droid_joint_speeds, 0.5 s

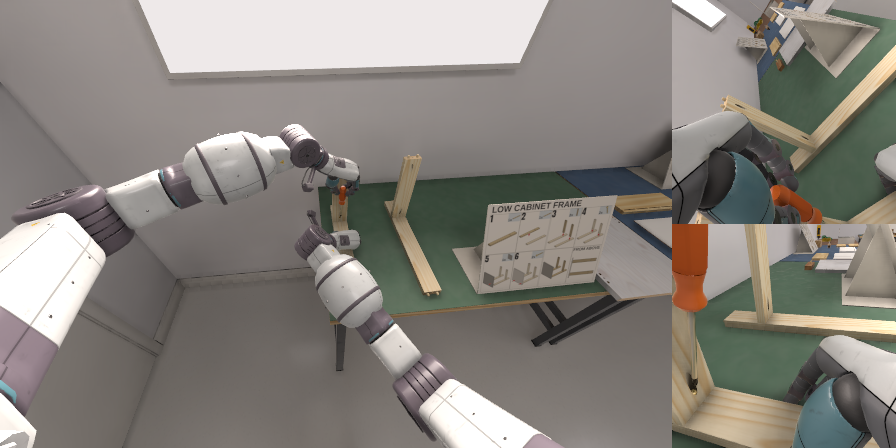R joints 32 0 -39 84 -33 -94 125, 723 -5 820, 53 9 -84, 15 -99 -1, 34, tips 21 20 153, 21 94 154, 9 56 79. L joints 79 35 -76 94 -112 47 155, 771 6 1036, 39 4 -92, -24 97 -6, 11, tips 23 -42 153, 35 -76 154, 8 -70 153. Torso joints 556. Base. Head 2 46. Camera 125 3 1538, 70 3 -72, 4 -100 0

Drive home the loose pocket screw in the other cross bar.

[0.00, 0.00, 0.00, 0.00, 0.00, 0.00, 0.00, 0.84, 0.000, 0.000, 0.000, 0.000, 0.000, 0.000, 0.000, 0.000, 0.000, 0.00, -0.01, 0.00, -0.01, 0.01, 0.01, -0.01, 1.00, 0.003, -0.002, -0.001, 0.000, 0.000, 0.000, 0.000, 0.000, 0.000, 0.000, 0.000, 0.000, 0.000, 0.00, 0.00]
